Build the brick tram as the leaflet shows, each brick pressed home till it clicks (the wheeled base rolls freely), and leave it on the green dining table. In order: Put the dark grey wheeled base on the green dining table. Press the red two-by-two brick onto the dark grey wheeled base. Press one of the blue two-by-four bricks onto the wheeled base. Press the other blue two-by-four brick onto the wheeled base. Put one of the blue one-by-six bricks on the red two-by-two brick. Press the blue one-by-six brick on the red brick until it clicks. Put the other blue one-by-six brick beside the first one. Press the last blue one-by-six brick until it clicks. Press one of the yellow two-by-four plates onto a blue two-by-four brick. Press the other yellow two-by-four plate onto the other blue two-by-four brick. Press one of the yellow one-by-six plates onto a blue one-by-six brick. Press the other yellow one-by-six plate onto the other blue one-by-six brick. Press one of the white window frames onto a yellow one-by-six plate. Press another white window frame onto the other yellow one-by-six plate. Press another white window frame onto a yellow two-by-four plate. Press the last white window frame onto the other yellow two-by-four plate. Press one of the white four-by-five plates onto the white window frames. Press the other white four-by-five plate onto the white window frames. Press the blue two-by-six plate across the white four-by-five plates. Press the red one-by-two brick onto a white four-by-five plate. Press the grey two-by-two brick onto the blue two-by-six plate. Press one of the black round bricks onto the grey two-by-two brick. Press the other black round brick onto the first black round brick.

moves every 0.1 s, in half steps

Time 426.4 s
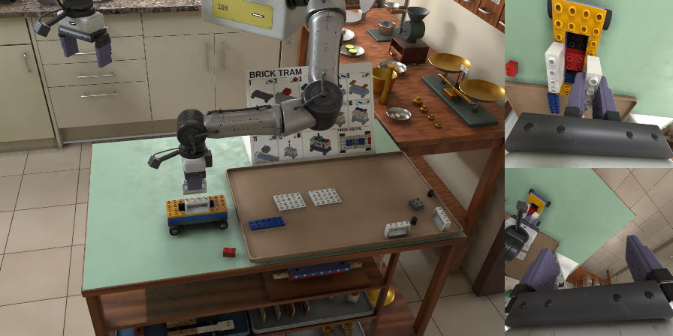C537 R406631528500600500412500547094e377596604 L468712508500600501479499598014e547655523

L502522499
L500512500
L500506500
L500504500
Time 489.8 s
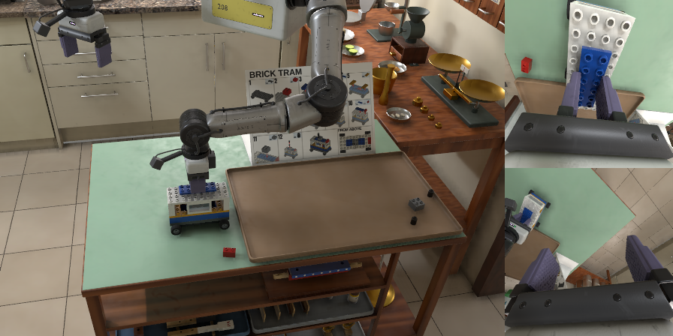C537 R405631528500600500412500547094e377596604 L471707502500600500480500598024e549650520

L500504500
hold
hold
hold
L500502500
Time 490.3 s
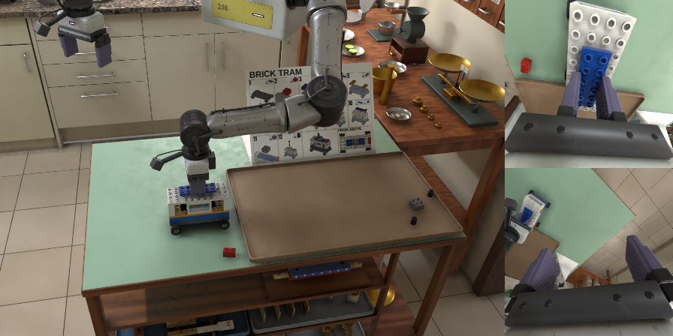C537 R405631528500600500412500547094e377596604 L471708502500600500480500598024e549650520

L500504500
L500506500
hold
L501504502
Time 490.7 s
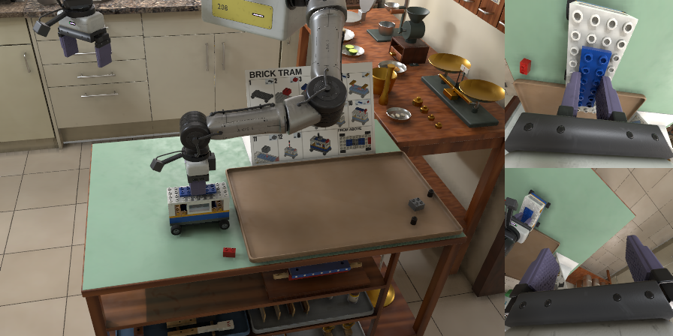C537 R405631528500600500412500547094e377596604 L471709502500600500480500598024e549651520

L501504502
L501504502
hold
hold
L505516506
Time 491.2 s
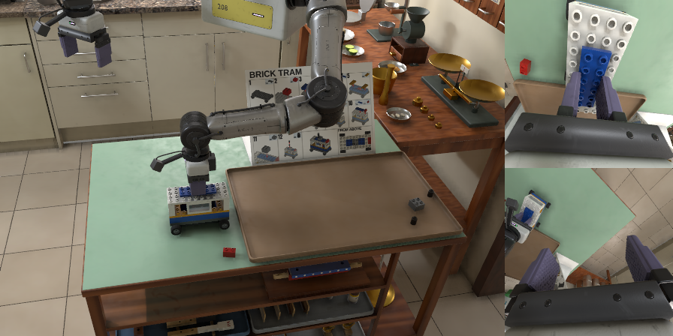C537 R405631528500600500412500547094e377596604 L471709502500600500481500598024e549651521

L507528510
L510532510e505508504
L510534513
L510532513
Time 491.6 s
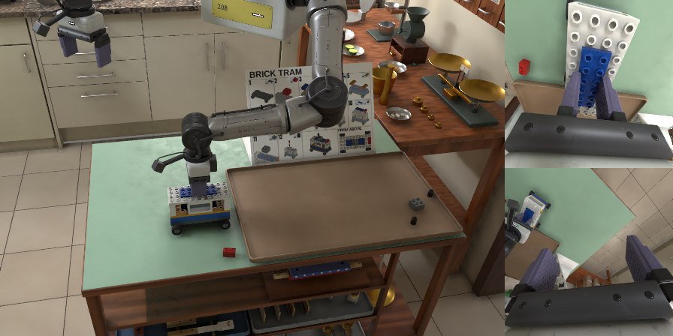C537 R405631527500600500412500547094e377596604 L471710502500600500480500598025e550651521

L508532514
L508534514
hold
L503524508
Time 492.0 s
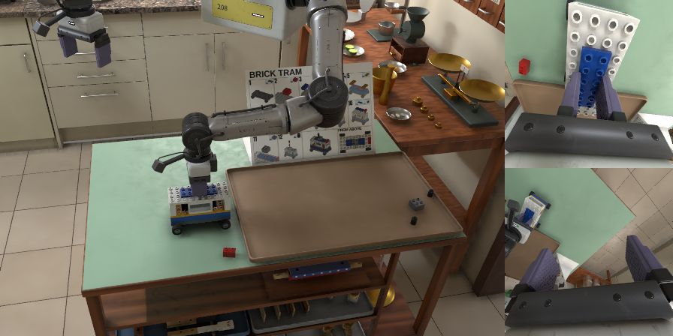C537 R405631527500600500412500547094e377596604 L471710502500600499480501598024e550651521

L498512504
L497506500
L497500500
hold
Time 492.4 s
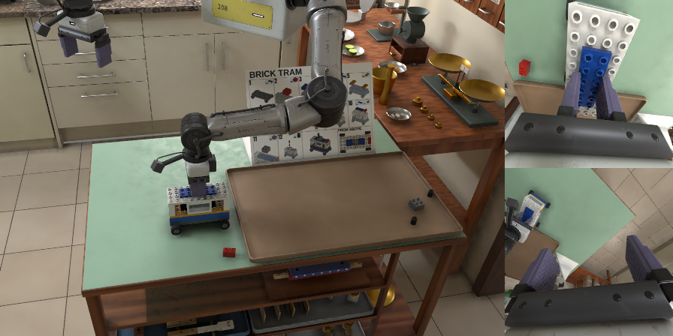C537 R405631528500600500412500547094e377597604 L471710502500600500480500598024e549651520

hold
hold
L500500500500500500511
hold
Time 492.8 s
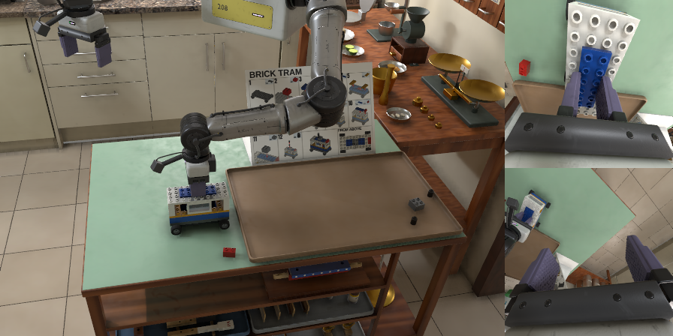C537 R405631528500600500412500547094e377596604 L471710502500600500480500598024e549651520

hold
hold
hold
hold
L500490500
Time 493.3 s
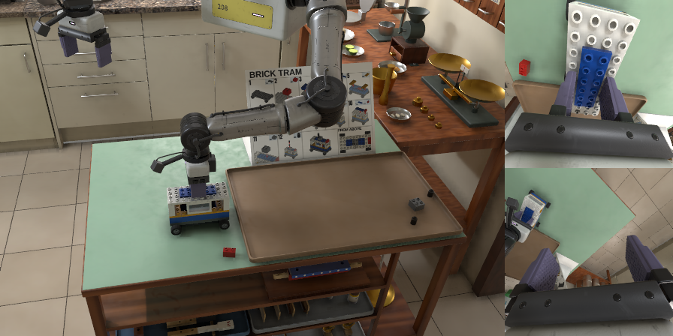C537 R405631528500600500412500547094e377596604 L471710502500600500480500598035e549651520

L502474499
L511466484500504500500
L527466462500508500500
L542478443500512500500
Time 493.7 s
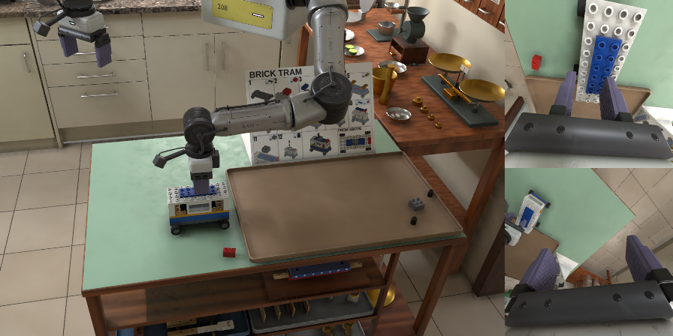C537 R405631528500600500412500547094e377596604 L474703497500600500484500599035e552647519

L553496430500516500500
L555514424500518500500
L555522424500518500500
L553534428500518500500
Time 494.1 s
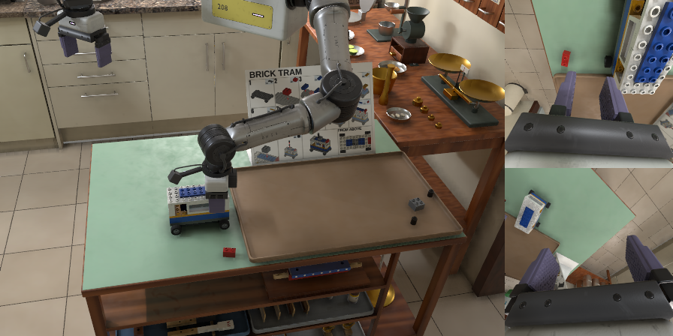C537 R405631528500600500412500547094e377596604 L486706481500600500497500600035e557645518

L550546433500518500500e501502502
L539558448500514500500
L523562468499510498500
L510558487
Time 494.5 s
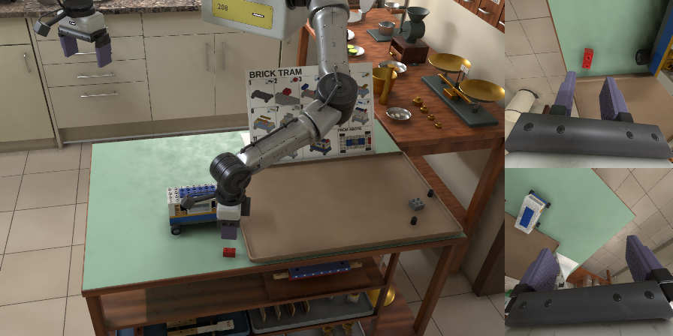C537 R406631528500600500412500547094e377596604 L493718471500600501507499600035e555648519

L502546496
L500528500
L498514501
hold
